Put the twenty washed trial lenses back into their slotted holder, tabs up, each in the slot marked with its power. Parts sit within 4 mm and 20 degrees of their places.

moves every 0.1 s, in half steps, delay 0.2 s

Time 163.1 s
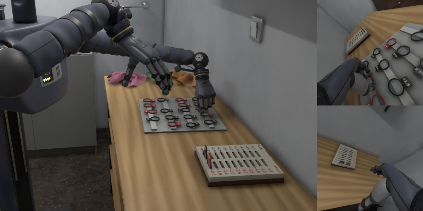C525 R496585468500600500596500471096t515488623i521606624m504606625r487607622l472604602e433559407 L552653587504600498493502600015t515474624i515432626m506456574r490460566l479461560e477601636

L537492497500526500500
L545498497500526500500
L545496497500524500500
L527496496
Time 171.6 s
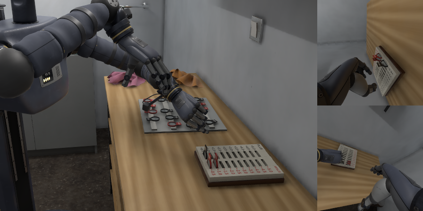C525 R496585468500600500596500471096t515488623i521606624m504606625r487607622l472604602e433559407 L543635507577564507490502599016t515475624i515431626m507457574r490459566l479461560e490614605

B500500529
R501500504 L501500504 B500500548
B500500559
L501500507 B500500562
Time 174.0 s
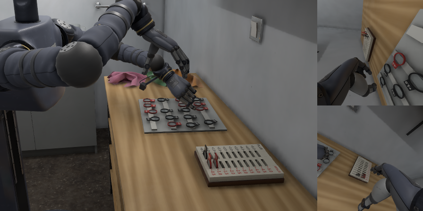C525 R509585498500600500600500497096t515488623i521606624m504606625r487607622l472604602e463559424 L536643574567574511482502598016t515475624i515431626m507457574r490459566l479461560e450604653

L473528586499518513500
L479524572499514510500
L483522557499512507500
L487516535499508507500
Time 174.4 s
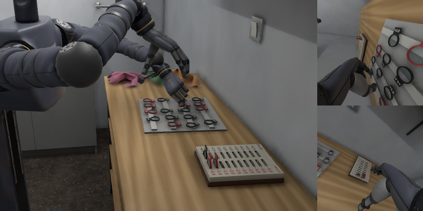C525 R509585498500600500600500497096t515488623i521606624m504606625r487607622l472604602e463559424 L530648590562578503493502600016t515475624i515431626m507457574r490459566l479461560e439596661

L493512518500506506500
L497508508
hold
hold
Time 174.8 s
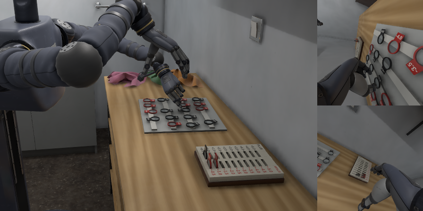C525 R509585498500600500600500497096t515488623i521606624m504606625r487607622l472604602e463559424 L528651597559581499499502600016t515475624i515431626m507457574r490459566l479461560e436596662

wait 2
L497510500501500493500
L494520500501500484500
L492526500500500480500
L493524501500500480500
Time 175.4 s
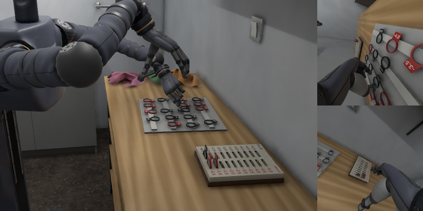C525 R509585498500600500600500497096t515488623i521606624m504606625r487607622l472604602e463559424 L528653597562579499499502600016t515475624i515431626m507457574r490459566l479461560e435596663

L496520501
L497516500t500496500i500505500
Li500506500
L500504500500500503500t500496500i500506500
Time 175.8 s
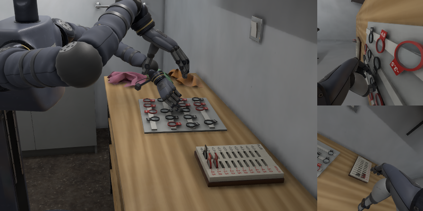C525 R509585498500600500600500497096t515488623i521606624m504606625r487607622l472604602e463559424 L527657597570571500499502600015t515475624i515432626m507457574r490459566l479461560e433598663

Lt500496500
Li500505499l500500499
Lt500494498i501508497m500500497r500500497l500500497
L500498500
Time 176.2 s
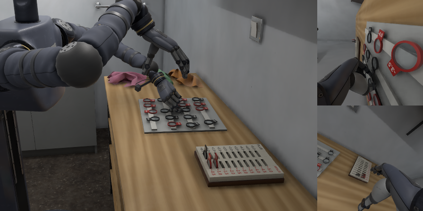C525 R509585498500600500600500497096t515488623i521606624m504606625r487607622l472604602e463559424 L527658597569572500499502600010t515471624i515436626m507457574r490459566l479461560e433598663

L500490497t500492498i501508498m500500497r500500497l501500497
L500480494499500504500t501491498i501507499m500500497r500500497l501499498
L499464484500498511500m500500497l501499498
L499450467500496517500m500500497r500500497l500500498
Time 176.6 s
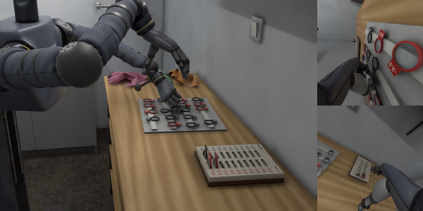C525 R509585498500600500600500497096t515488623i521606624m504606625r487607622l472604602e463559424 L527656597568573499499502600008t515471624i515438625m507456570r490460562l479460556e433597663

L496442442499492524500
L494440421497490528500m500500497r500499497l500500498e558490476
L494444409499488530500
L493452405497486531500
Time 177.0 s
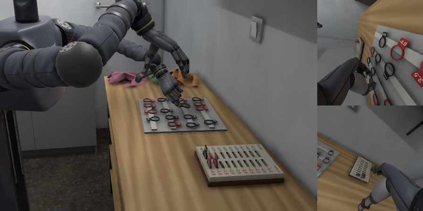C525 R509585498500600500600500497096t515488623i521606624m504606625r487607622l472604602e463559424 L526645585555583501494502600008t515471624i515438626m507456567r490459559l479460554e441595661

L492458401496486533500m500499499r500499499l500499499
L493464405494486531500
L494474429494490525500
L497486458497494520500
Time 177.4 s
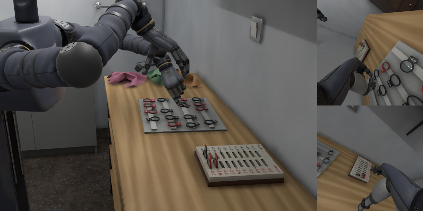C525 R509585498500600500600500497096t515488623i521606624m504606625r487607622l472604602e463559424 L524636565534594504483502599009t515471624i515438626m507455565r490458558l478459552e458595650

L499494482497496511500
L500498494
hold
hold
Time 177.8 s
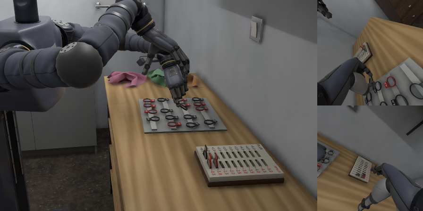C525 R509585498500600500600500497096t515488623i521606624m504606625r487607622l472604602e463559424 L523634559525597503480502598009t515471624i515438626m507455565r490458558l478459552e462595646

B500500499
B500500490
B500500473
B500500455
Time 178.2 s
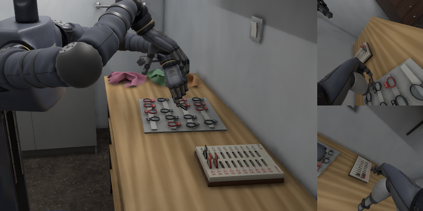C525 R508585496500600500600500495096t515488623i521606624m504606625r487607622l472604602e462559423 L523634557525597502482503598009t515471624i515438626m507455565r490458558l478459552e463595645

R499500493 L499498493 B500500443
B500500438
B500500441
B500500451
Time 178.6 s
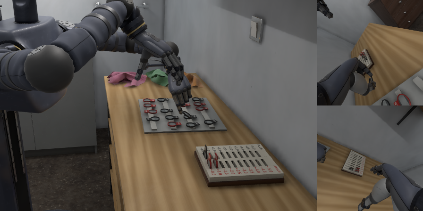C525 R502585478500600500598500480096t515488623i521606624m504606625r487607622l472604602e444559412 L525634536526597499496502600009t515471624i515438626m507455565r490458558l478459552e480595631

B500500466
L501500504 B500500485
R501500504 L501500504
hold
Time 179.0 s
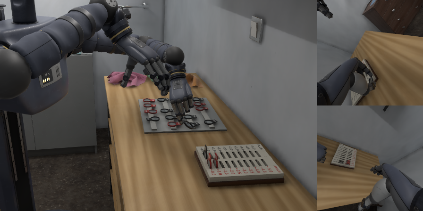C525 R495585466500600500595500470096t515488623i521606624m504606625r487607622l472604602e431559407 L525634521525597496507502600009t515471624i515438626m507455565r490458558l478459552e490595621

L500500503
hold
hold
hold
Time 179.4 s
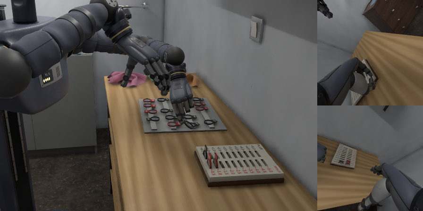C525 R496585467500600500595500470096t515488623i521606624m504606625r487607622l472604602e432559407 L525634522525597496507502600009t515471624i515438626m507455565r490458558l478459552e490595621

hold
L504492496500498506500
L513484487501498513500
L533482467501494521500
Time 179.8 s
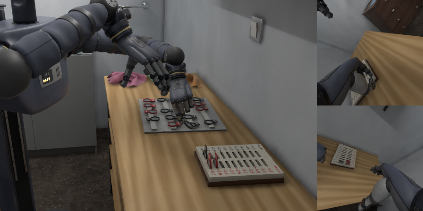C525 R496585467500600500595500470096t515488623i521606624m504606625r487607622l472604602e432559407 L526633521523597496506503600009t515471624i515438626m507455565r490458558l478459552e490595621

L548486449500490528500
L558494436500488531500
L562502432500486531500
L562510432499486530500
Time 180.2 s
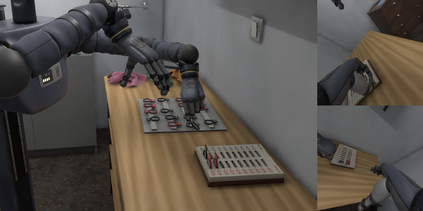C525 R496585467500600500595500470096t515488623i521606624m504606625r487607622l472604602e432559407 L534631512505600497499503600009t515471624i515438626m507455565r490458558l478459552e497595606

L561514436497486528500
L551520449499488524500
L538524462499492518500
L523520480499494513500
